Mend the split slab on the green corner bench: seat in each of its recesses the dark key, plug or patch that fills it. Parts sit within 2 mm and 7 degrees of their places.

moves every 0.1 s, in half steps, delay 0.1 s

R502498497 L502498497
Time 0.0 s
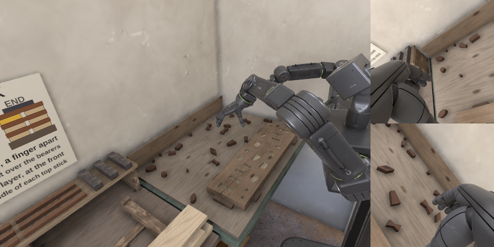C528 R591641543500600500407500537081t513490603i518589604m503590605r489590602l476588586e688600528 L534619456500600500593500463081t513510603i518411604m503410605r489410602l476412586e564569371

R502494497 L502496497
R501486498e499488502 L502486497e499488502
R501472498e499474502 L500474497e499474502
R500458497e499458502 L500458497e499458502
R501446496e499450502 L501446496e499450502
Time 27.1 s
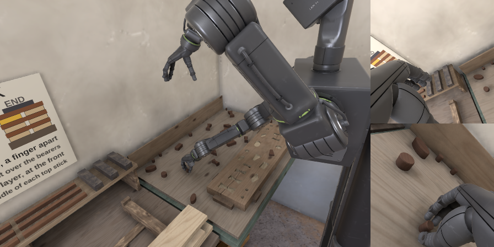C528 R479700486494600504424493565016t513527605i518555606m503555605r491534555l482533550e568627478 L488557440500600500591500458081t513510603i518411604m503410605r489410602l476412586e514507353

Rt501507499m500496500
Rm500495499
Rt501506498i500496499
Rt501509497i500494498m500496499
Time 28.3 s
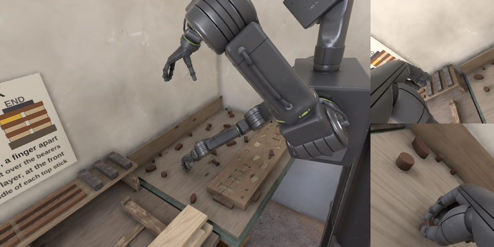C528 R479700486494600504424493565006t514534604i518554606m504551606r491534555l482533550e568627478 L488557440500600500591500458081t513510603i518411604m503410605r489410602l476412586e514507353

R543422460502488501500
R567428437503484500500e565502546
R586448417503480500500e571506538
R595466408503478500500
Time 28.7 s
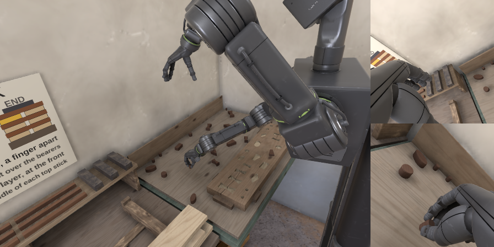C528 R484689481493600505421492561006t514534604i518554606m504551606r491534555l482533550e577628485 L488558440500600500591500458081t513510603i518411604m503410605r489410602l476412586e514507353

R600484404501476498500
R601492403501476498500
R601498403503476500500e561514504
R601500403502478501500e557512499
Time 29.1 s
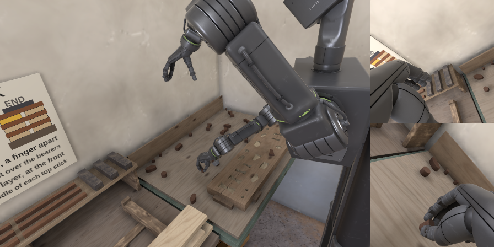C528 R502685463493600506413491548006t514534604i518554606m504551606r491534555l482533550e589630488 L488557440500600500591500458081t513510603i518411604m503410605r489410602l476412586e514507354

R601500400502476501500e552512496
R603500401502476501500e551514490
R603500401503476500500e549514486
R601502403503478500500e550516479
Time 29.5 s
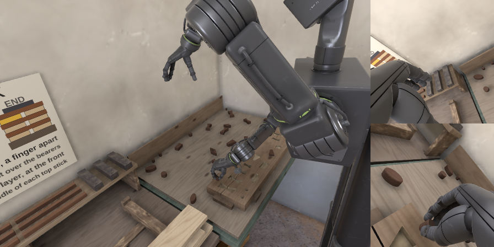C528 R517685449491599506408489537006t514534604i518554606m504551606r491534555l482533550e598632488 L488557440500600500591500458081t513510603i518411604m503410605r489410602l476412586e513508354

R599504403500478500500e566522463
R593506407500478500500e582528448
R580510422502482501500e582526443
R562512441502486501500e570518450
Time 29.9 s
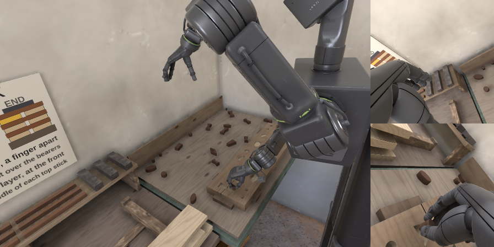C528 R533685433490599506404489525006t514534604i518554606m504551606r491534555l482533550e609636482 L488558440500600500591500458081t513510603i518411604m503410605r489410602l476412586e513508354

R538510463e543508467
R519506484500496500500e520502485
R506502495500498500500e505500496
hold
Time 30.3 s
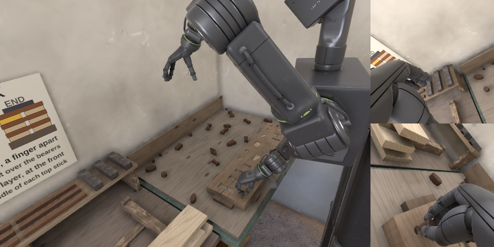C528 R541687425489599506402488519006t514534604i518554606m504551606r491534555l482533550e618638476 L488557440500600500591500458081t513510603i518411604m503410605r489410602l476412586e513508354

hold
R501500498
R501504498
R502512497500500503500
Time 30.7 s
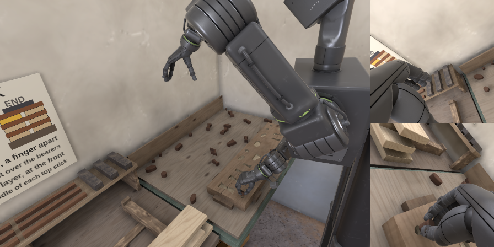C528 R541687425489599506402488518006t514534604i518554606m504551606r491534555l482533550e618638476 L488558440500600500591500458081t513510603i518411604m503410605r489410602l476412586e513508354

R501516498
R500516500
R499512502
R501508498
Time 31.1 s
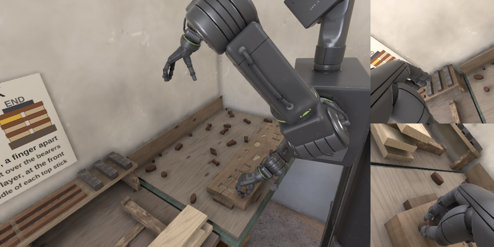C528 R541690425488599506402487518006t514534604i518554606m504551606r491534555l482533550e619638475 L488557440500600500591500458081t513510603i518411604m503410605r489410602l476412586e513508354

R501506498
R500504497
R498506499t497501499m500494497
R500506503t496501499m500494498
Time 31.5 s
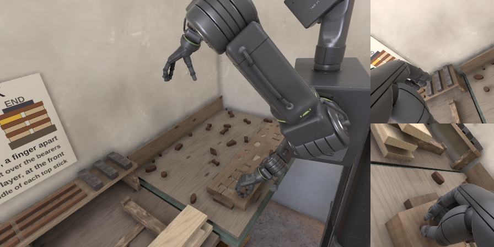C528 R541691425488599506403487518006t514534604i518554606m504551606r491534555l482533550e618638475 L488557440500600500591500458081t513510603i518411604m503410605r489410602l476412586e513508354

R503506502t496503499
R504504501t497506498m501496499
R504504498t498509498
Rt500512497
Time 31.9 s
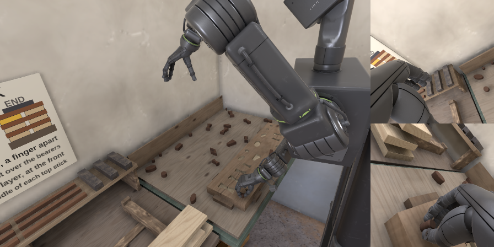C528 R541691425488599506403487518006t509532604i518552605m504550606r491534555l482533550e618638475 L488558440500600500591500458081t513510603i518411604m503410605r489410602l476412586e513508354

hold
hold
Rt501503498
Rt501500499
Rt501500499i499496499m500496499
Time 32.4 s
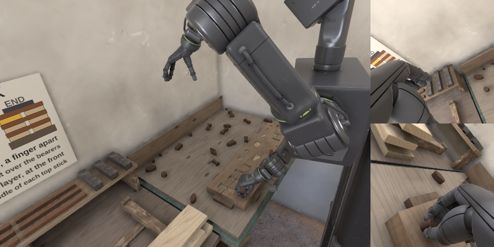C528 R541691425488599506403487518006t509534605i518553606m504551606r491534555l482533550e618638475 L488557440500600500591500458081t513510603i518411604m503410605r489410602l476412586e513508354

R504500498t500501500i500499500m500499500
Ri500501500m500501500
R504498498t500501500i500502500m500502500
R502496497t500499500i500502500m500502500
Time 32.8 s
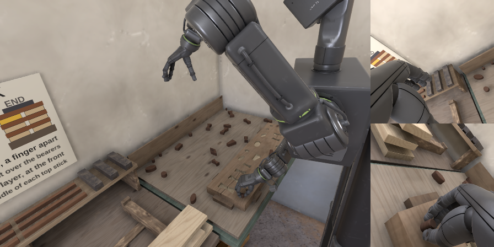C528 R541691425488599506403487518008t509532604i518554606m504551606r491534555l482533550e618638475 L488558440500600500591500458081t513510603i518411604m503410605r489410602l476412586e513508354

R502492497t500498500i500502500m500503500
R501484498t501493500i500505499m500505499
R500472500t502486500i500510499m501511498
R494462501t503482500i501515500m501515499e504500498
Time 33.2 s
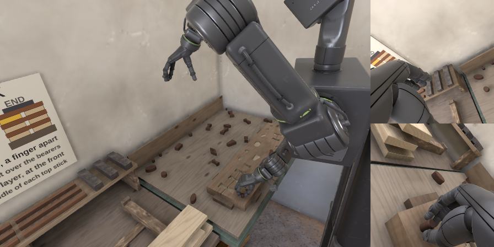C528 R541690425488599506402487518013t509530604i518557606m504555606r491534555l482533550e619638475 L488557440500600500591500458081t513510603i518411604m503410605r489410602l476412586e513508354

R479468505t503481500i501516500m501515499e501504488
R464482509i501510500m501508500e489508487
R451494514496500495500t501493500i501503500
R450500516490500490500i501498500
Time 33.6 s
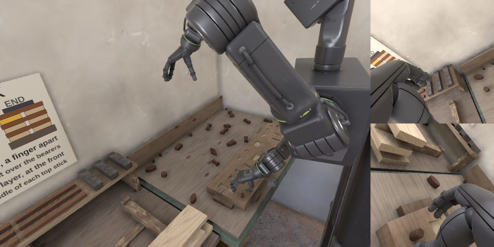C528 R538685426488599506402487518049t512510605i519574605m505571605r491534555l482533550e619638474 L488557440500600500591500458081t513510603i518411604m503410605r489410602l476412586e513508354

R462500512490500490500i500496500
Ri500497500
hold
hold
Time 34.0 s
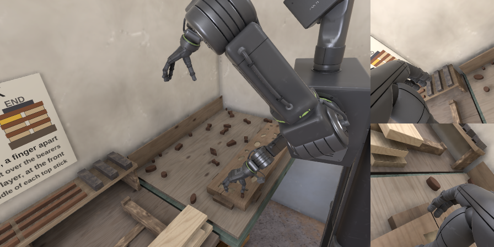C528 R531685428493600501402493519051t512508605i520571605m505571605r491534555l482533550e613639475 L488558440500600500591500458081t513510603i518411604m503410605r489410602l476412586e513508354

hold
hold
hold
hold
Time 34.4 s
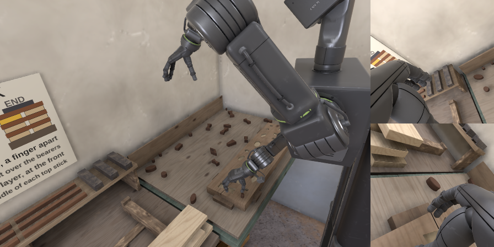C528 R531685428493600501402493518050t512508605i520570605m505571605r491534555l482533550e613639475 L488557440500600500591500458081t513510603i518411604m503410605r489410602l476412586e513508354

hold
R501500498
hold
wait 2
R500504497
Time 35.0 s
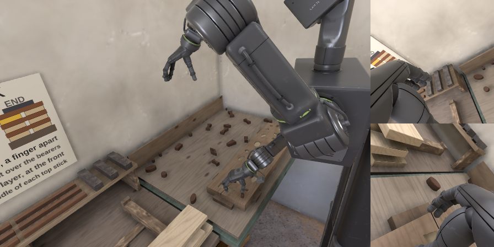C528 R531686428493600501402493518050t512508605i520570605m505571605r491534555l482533550e613639475 L488557440500600500591500458081t513510603i518411604m503410605r489410602l476412586e513508354

R500508497
R500516497
R501522498
R503528500
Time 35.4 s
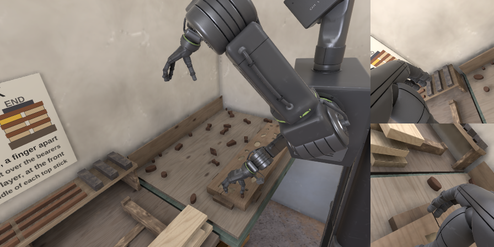C528 R531687428493600501402493518050t512508604i520570605m505571605r491534555l482533550e613639474 L488557440500600500591500458081t513510603i518411604m503410605r489410602l476412586e513508354

R503530502
Rt501496500
hold
R503524502t501494501
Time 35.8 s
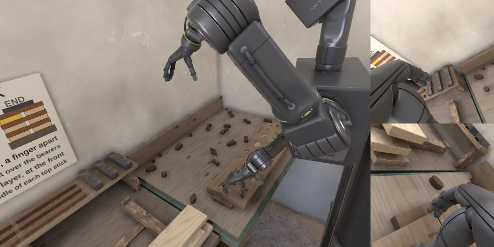C528 R531688428494600500402494518046t512512603i520570605m505571605r491534555l482533550e613639474 L489557439500600500591500458081t513510603i518411604m503410605r489410602l476412586e513508354

Rt501493502
Rt501493502
Rt501492502
R503512502t501491502
R503492502502500504500t502491501
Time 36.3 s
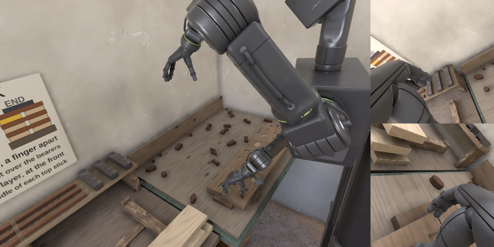C528 R531688428495600500402495518046t512512604i520570605m505571605r491534555l482533550e612639474 L489558440500600500591500458081t513510603i518411604m503410605r489410602l476412586e513508354

R503482502t502490501
R501484498t501489500
R500488497t499498500
Rt499504499
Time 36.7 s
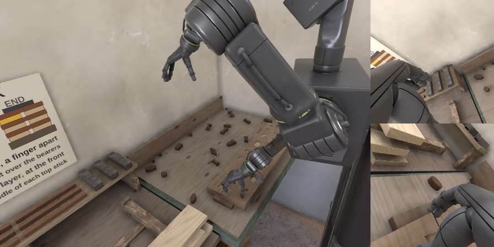C528 R530686428494600501402494518055t514503605i520570605m505571605r491534555l482533550e613639474 L488558440500600500591500458081t513510603i518411604m503410605r489410602l476412586e513508354

Rt499506499
R498498499
hold
hold
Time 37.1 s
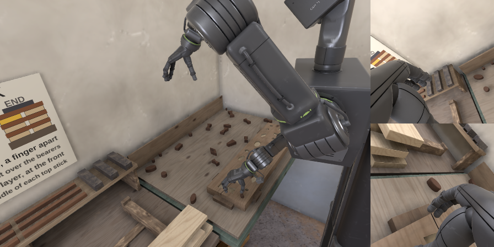C528 R530686428493600501402493518051t513507604i520570605m505571605r491534555l482533550e613639474 L488557440500600500591500458081t513510603i518411604m503410605r489410602l476412586e513508354

R501504498
R504510498
R506518499
R507524500
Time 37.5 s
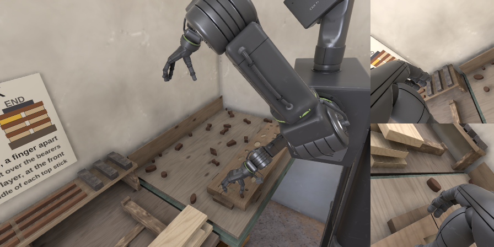C528 R530686428493600501402493518050t513508604i520570605m505571605r491534555l482533550e613639474 L488557440500600500591500458081t513510603i518411604m503410605r489410602l476412586e513508354

R508526503e499498504
R510530503 L501500498
R505530503
R500530503
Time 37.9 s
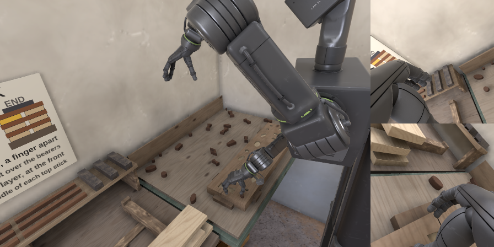C528 R531688428493600501402493518048t513510603i520570605m505571605r491534555l482533550e613639474 L489557440500600500591500458081t513510603i518411604m503410605r489410602l476412586e513507354

R492528504t500496502
R490528503t500496502
R495528504t500496502
R502528504
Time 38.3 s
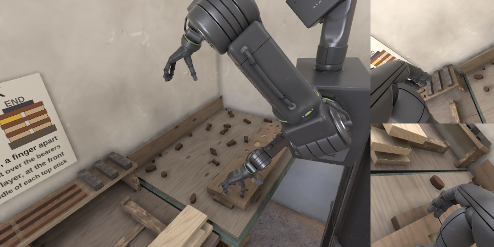C528 R530688428495600500402495518050t512508603i520570605m505571605r491534555l482533550e611639474 L489557439500600500591500458081t513510603i518411604m503410605r489410602l476412586e513508354

Rt501500502
hold
hold
R505504503t502500502
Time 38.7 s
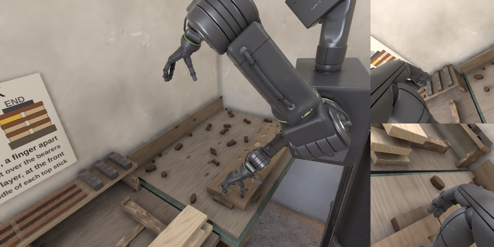C528 R530688428496600500402496518051t512507604i520570605m505571605r491534555l482533550e611639474 L489557439500600500591500458081t513510603i518411604m503410605r489410602l476412586e513508354

R505486503
R503482502
R502482497t500498500
Rt499500499
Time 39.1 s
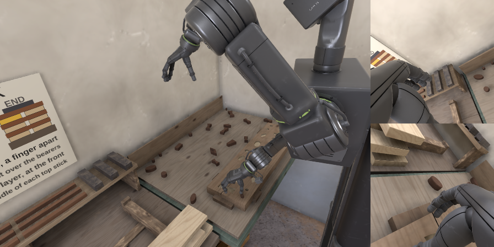C528 R530686428494600501402494518051t514507606i520570605m505571605r491534555l482533550e612639474 L488558440500600500591500458081t513510603i518411604m503410605r489410602l476412586e513508354

hold
Rt499501499
hold
hold
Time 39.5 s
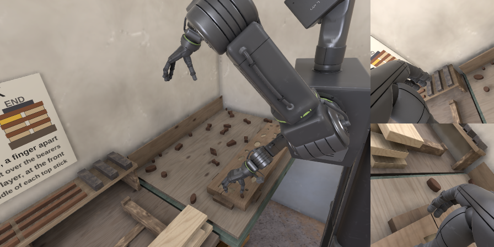C528 R530685428493600501402493518050t513508605i520570605m505571605r491534555l482533550e613639474 L488557440500600500591500458081t513510603i518411604m503410605r489410602l476412586e514508354

hold
R501506498
R503510500
R504520501
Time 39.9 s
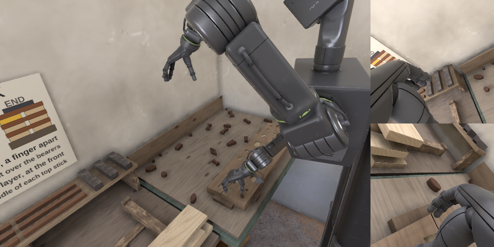C528 R530686428493600501402493518050t513508605i520570605m505571605r491534555l482533550e613639474 L488557440500600500591500458081t513510603i518411604m503410605r489410602l476412586e513508354

R506524502
R508528503
R508530503
R503532502
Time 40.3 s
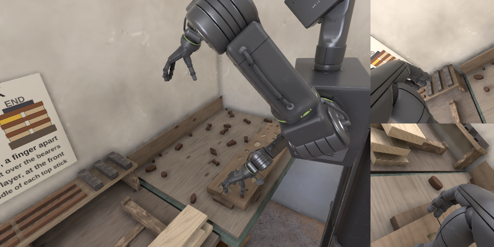C528 R531688428493600501402493518048t513510604i520570605m505571605r491534555l482533550e613639474 L489557440500600500591500458081t513510603i518411604m503410605r489410602l476412586e513508354

R498530503t500497500
R492528504503500502500
R490528503t501496501
R495528504
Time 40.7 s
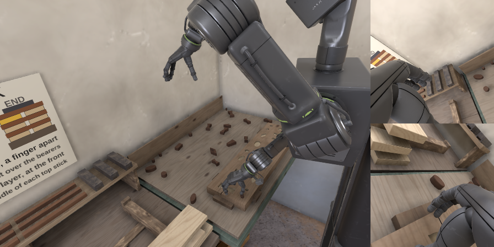C528 R530688428495600500402495518050t512508603i520570605m505571605r491534555l482533550e612639474 L489557439500600500591500458081t513510603i518411604m503410605r489410602l476412586e513508354

R502526504
Rt502501501
Rt502502502
hold
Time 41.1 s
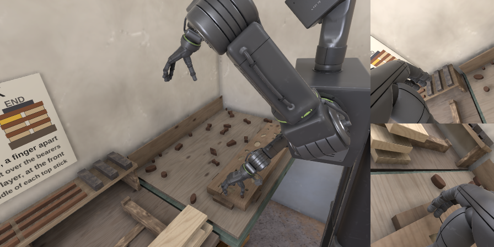C528 R530689428496600500402496518053t512505604i520570605m505571605r491534555l482533550e612640474 L488558440500600500591500458081t513510603i518411604m503410605r489410602l476412586e513508354

Rt502504501
hold
Rt502505501
R493520503t501504500i500498500m500498500
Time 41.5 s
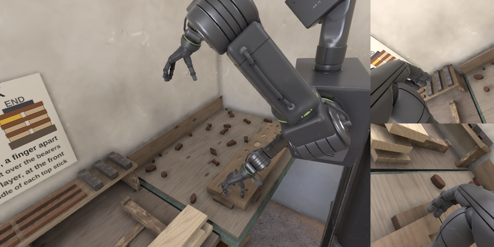C528 R530689428496600500402496518054t512504604i520570605m505571605r491534555l482533550e612640474 L489557440500600500591500458081t513510603i518411604m503410605r489410602l476412586e513508354

R464520509502504504500t501503500i500499500m500499500e473504493
R429522513502506504500t501509500i500497500m500497500r500500499l500500499e446508486
R397520520502510501500t502519500i500495500m500495499r500500497l500500498e421508480
R375518524502512501500t502527499i499493499m500493498
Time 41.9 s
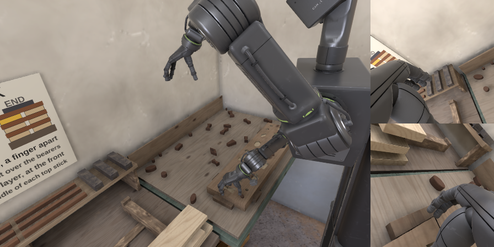C528 R524691429497600501402497519053t512503604i520569605m505569605r492534555l482533550e608640473 L489557440500600500591500458081t513510603i518411604m503410605r489410602l476412586e513508354

R367502521500512500500t500502500i500501500m500501500r500500499l501500500
R370500520500510500500r500500502l500500501
R377498518498510499500r500500502
R387500517498510499500r500500502l500500501
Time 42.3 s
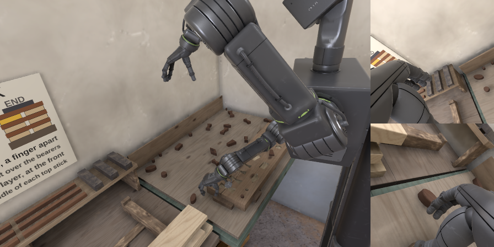C528 R502693433498600501403498526043t513512605i520568605m505568605r492534554l482533549e591641468 L488558440500600500591500458081t513510603i518411604m503410605r489410602l476412586e513508354

R404506515498508499500e412478472
R427510512498506499500
R458506507
R483502503
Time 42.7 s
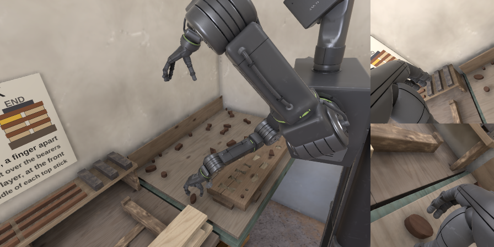C528 R486694436500600500405500530046t512510605i520568605m505569605r492534555l482533550e576638463 L488557440500600500591500458081t513510603i518411604m503410605r489410602l476412586e514508354

hold
hold
hold
R502518501t500502500i500499500m500499500
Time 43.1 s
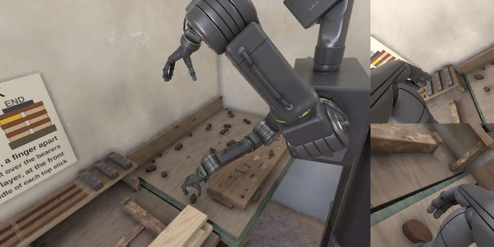C528 R485694436500600500405500530046t512510605i520568605m505569605r492534556l482533550e574637462 L488557440500600500591500458081t513510603i518411604m503410605r489410602l476412586e514507353

R500534503501498498500t500505500i500495500m500495500
R500538500t500505500
R502526501t500505500i500495500m500495500
Rt500504500i500495500m500495500
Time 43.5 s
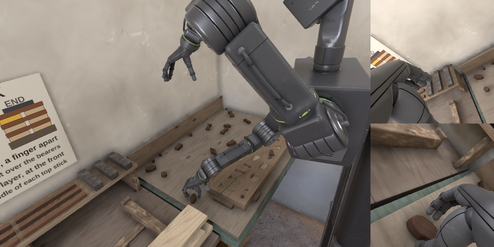C528 R485699436501600500405501530037t513514605i520564605m505565605r492534556l482533550e574637461 L488558440500600500591500458081t513510603i518411604m503410605r489410602l476412586e514508354

Rt500504500i500495500m500495500
Rt500504500i500495500m500496500
Rt500504500i500495500m500496500
Rt500505500i500495500m500496500
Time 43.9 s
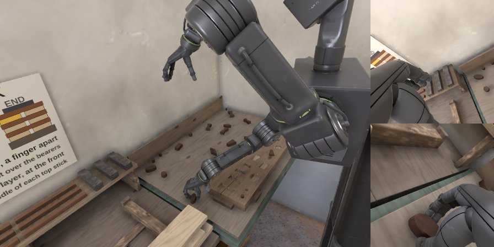C528 R485700436501600500404500530028t513519605i520559605m505559605r492534556l482533550e574637460 L488557440500600500591500458081t513510603i518411604m503410605r489410602l476412586e514508353

Rt500505500i500495500m500496500
Rt500501500i500499500m500495500
Rm500498500
R506482502500502503500t501507498i500496499m500498499r500500499
R513450509500504503500t501514496i499493498m500497498r500500498l500500498
